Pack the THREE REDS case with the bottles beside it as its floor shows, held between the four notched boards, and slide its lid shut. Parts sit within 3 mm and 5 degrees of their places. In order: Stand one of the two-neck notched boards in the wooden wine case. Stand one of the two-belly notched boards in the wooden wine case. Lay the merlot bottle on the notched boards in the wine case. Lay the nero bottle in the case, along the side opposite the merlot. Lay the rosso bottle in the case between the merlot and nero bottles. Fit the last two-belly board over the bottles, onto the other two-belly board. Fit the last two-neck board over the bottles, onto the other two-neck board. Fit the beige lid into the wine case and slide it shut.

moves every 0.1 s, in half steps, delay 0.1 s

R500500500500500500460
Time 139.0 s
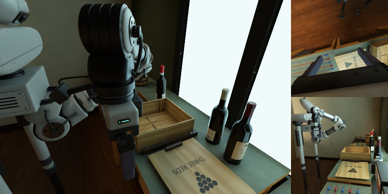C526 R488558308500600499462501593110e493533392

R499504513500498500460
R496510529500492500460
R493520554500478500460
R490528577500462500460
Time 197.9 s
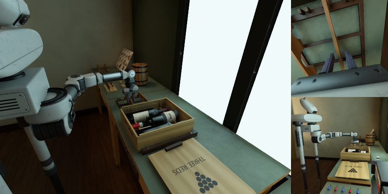C526 R472633505500600501409500458034e404572445

R500500500500500500466
hold
hold
hold
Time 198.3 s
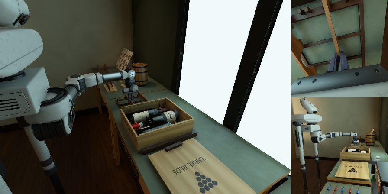C526 R472633505500600501409500458008e404572445

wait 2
R500490500
R500474500
R500450500498500499500
R498432499495500498500
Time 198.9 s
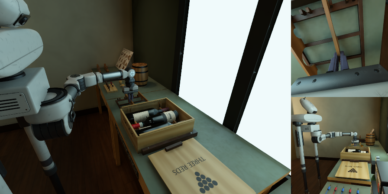C526 R472632505500600501409500458007e404571445

R495416491487500494500
R494404475480500491500
R500406452480500491500
R510424425485500493500
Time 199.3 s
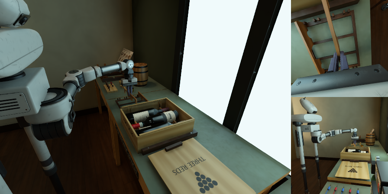C526 R472615503504600493409500458007e404564445

R518448407e463490490
R522464398500500500500e461492489
R525478395505500502500e466488489
R529486392509500504500e474478488
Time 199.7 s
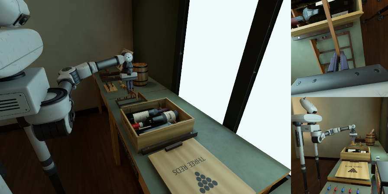C526 R474603488507599487409501458007e397561443

R531490393509500504500
R529494392509500504500
R529498392509500504500
R529502392509500504500
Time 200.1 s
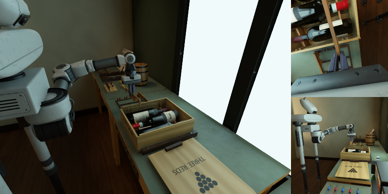C526 R480600466504600494409501458007e393556441

R531504393507500503500
R529506392505500502500
R526510398504500502500
R522514407
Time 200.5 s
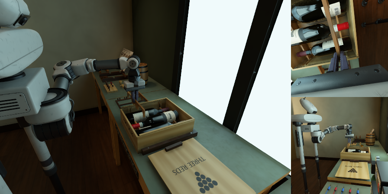C526 R487600441501600501409501458007e396552441

R518518427
R512520453
R507516475
hold
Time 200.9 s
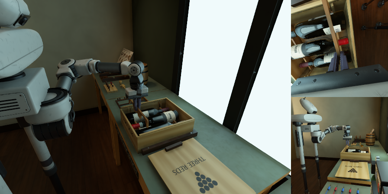C526 R491603426501600502409502458007e401550442

hold
hold
hold
R501512503499500502500
R501524503
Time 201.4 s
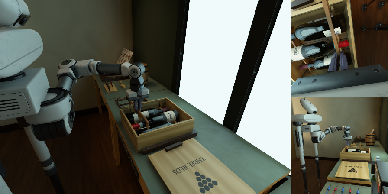C526 R491604425501600501409501458007e402551442

R502532501499500502500
R500534500
R500534500
R500536500
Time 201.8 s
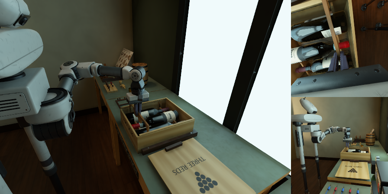C526 R491610425500600501409500458007e403553443

R501540498
R501542498
R500534500
R500524500
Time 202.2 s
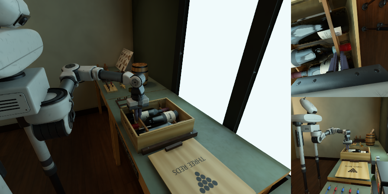C526 R491618425500600501409500458007e403557444

R500512500
hold
R500502500
hold
R500502500500500500527
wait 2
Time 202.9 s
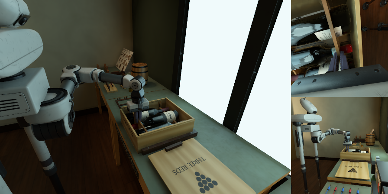C526 R491622425500600501409500458007e403559444

hold
hold
hold
R500496500
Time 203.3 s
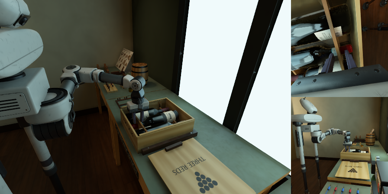C526 R491622425500600501409500458034e403559444

R500482500
R501466503
R501448512
R503440528
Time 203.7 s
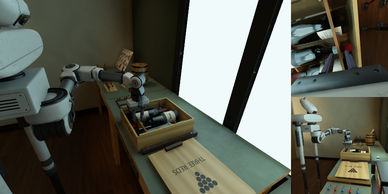C526 R491617425500600501409500458034e403557443

R509448559
R514462590
R519476609
R519484614
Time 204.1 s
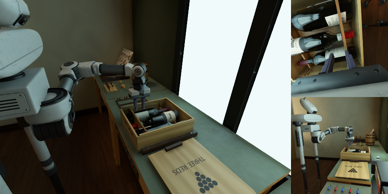C526 R493608436500600501409500458034e403553443

R520492612
R519498614
R520510612
R520522612
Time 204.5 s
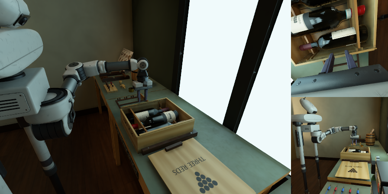C526 R496605459500600500409500458034e408555444

R521534608
R522542607501500498500
R522550602
R523554600
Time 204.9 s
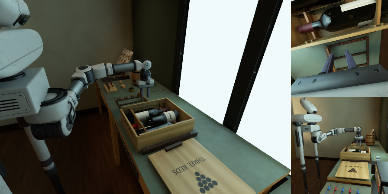C526 R501612484500600500409500458034e418560446

R521554590
R520550577
R515540555
R509530535
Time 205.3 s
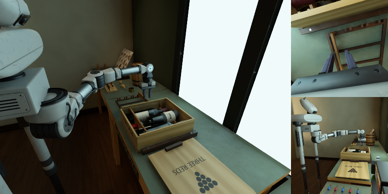C526 R504622500500600500409500458034e432566446

R503518517502500501500
hold
hold
hold
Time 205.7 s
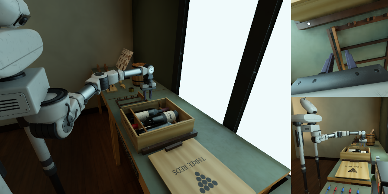C526 R505626505499600500409500458034e438569445

R500516500
R500530500
R500538500501500498500
R500532500
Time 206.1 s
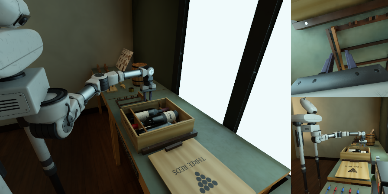C526 R505629505499600501409500458034e437570445

R500518500
R502506501
hold
hold
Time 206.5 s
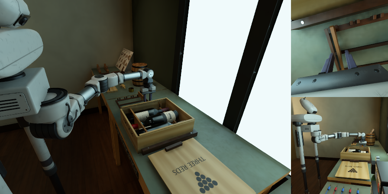C526 R505633505500600501409501458034e437572446

R500500500500500500466
hold
hold
hold
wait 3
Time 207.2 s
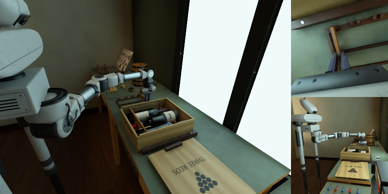C526 R505633505500600501409501458012e437572446

hold
R500498500
R500482500
R500462500
R500438500
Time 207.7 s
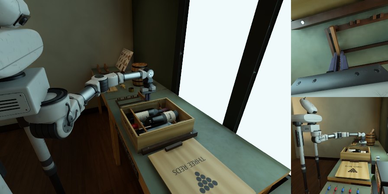C526 R505632505500600501409501458007e437572446

R501420498
R507404494
R513394486
R525400465
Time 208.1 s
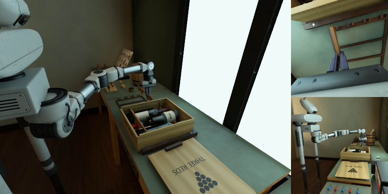C526 R506616505500600501409501458007e438564445

R536416444
R548444423
R554466410
R554486404
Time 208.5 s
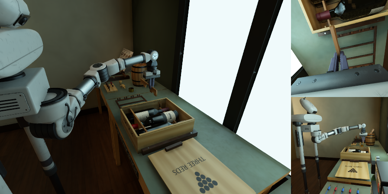C526 R513599494501600501409501458007e439555443

R554494399
R554502399
R556506400
R556510400
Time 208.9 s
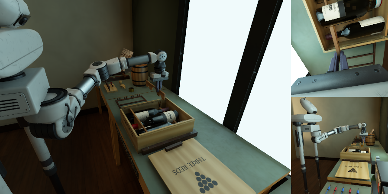C526 R524597474501600501409501458007e440553442

R556510400
R555512402
R555512402
R552516409
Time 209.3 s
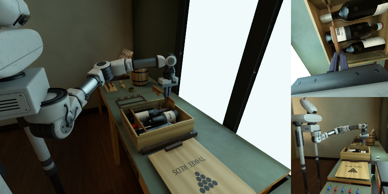C526 R536599453501600501409501458007e447553440

R543516423
R531518446
R519516467
R509510484
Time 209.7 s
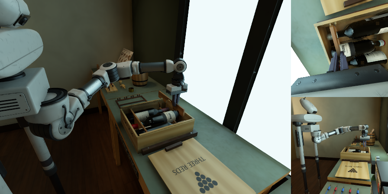C526 R545603437501600501409501458007e455553437

R503504497
hold
hold
R500512500
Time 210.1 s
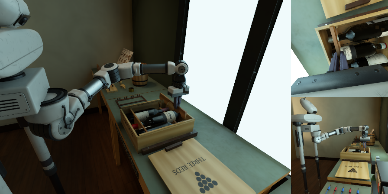C526 R547604435501600501409501458007e456554437

R499524502
R499532502
R499534502
R500536500
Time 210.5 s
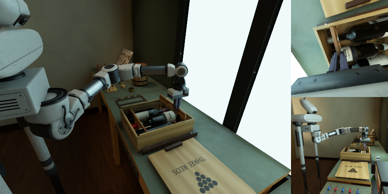C526 R547608435501600501409501458007e456556438

R500538500502500501500
R500540500
R500542500
R500534500
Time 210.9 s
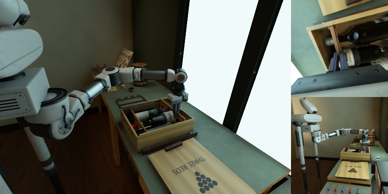C526 R547616435500600501409501458007e456560438

R500524500
R500512500
R500506500
hold
